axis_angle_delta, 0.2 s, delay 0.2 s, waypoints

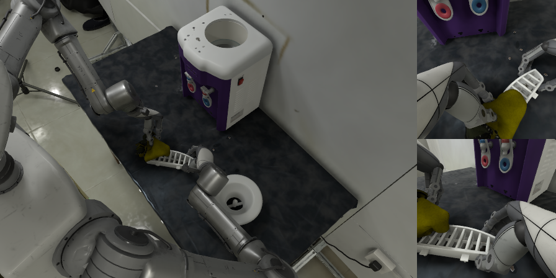R 481 -26 29, -21 53 -82, 93 36 0, 41, tips 14 21 134, 25 80 135, 6 77 135, -12 73 131. L 452 106 83, -38 -37 -85, -90 -6 43, 7, tips 15 -31 136, 25 -53 135, 9 -56 138, -12 -48 130. Base. Camera 100 -424 1088, 41 32 -85, 64 -77 1

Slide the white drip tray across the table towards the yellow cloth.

right position: 0.0 0.0 0.0; rotation: 0.17 -0.02 -0.99 0.4; gripper: 2.6; thumb: 0.2 1.9 -0.3; index: -0.1 -1.1 -0.2; middle: 0.0 -0.6 -0.2; ring: 0.0 -0.2 -0.1
left position: -1.7 -1.4 -1.8; rotation: 0.70 0.14 0.70 1.0; gripper: 0.0; thumb: 0.5 -3.9 -1.6; index: -0.5 1.7 -0.8; middle: -0.4 1.4 -0.8; ring: 0.0 0.1 -0.1
base: 0.0 0.1 0.0
